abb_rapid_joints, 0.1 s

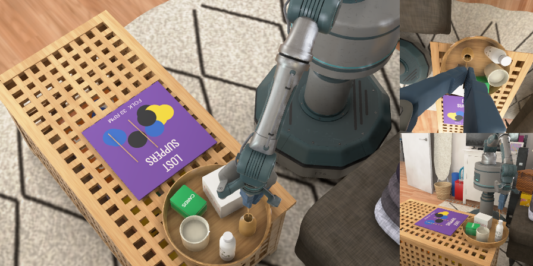R joints -70 67 63 -4 52 128, 275 649 678, 3 -5 -100, 82 57 0, 1. Torso joints 87. Camera 302 1297 2167, 7 -49 -87, -100 -9 -3
MoveAbsJ [-70.3,66.9,63.4,-3.5,51.6,127.8], vmax, fine, tool0;
g_MoveTo 1.3;
Set_torso [86.8];

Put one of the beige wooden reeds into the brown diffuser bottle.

MoveAbsJ [-70.6,70.1,61.6,-3.6,50.1,128.2], vmax, fine, tool0;
g_MoveTo 0.0;
